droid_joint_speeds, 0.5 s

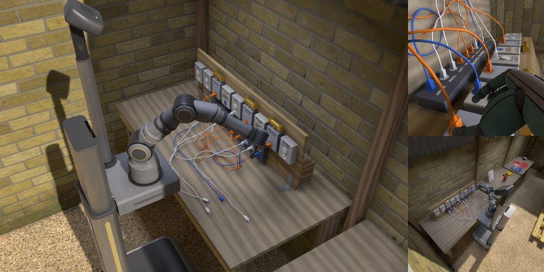R joints 34 37 3 85 -123 -64 15, 566 -137 205, 63 0 -77, -1 100 0, 28, tips 14 11 104, 13 66 106, 6 36 59. Torso joints 584. Base. Camera -302 -1164 1318, 38 68 -63, 87 -50 -1

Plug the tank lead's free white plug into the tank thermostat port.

[0.17, -0.62, -0.10, 0.90, 0.37, 0.40, -0.24, 0.59, -0.001, 0.004, -0.001, 0.000, 0.000, 0.000, -0.001, 0.000, 0.006, 0.000, 0.000, 0.000, 0.000]
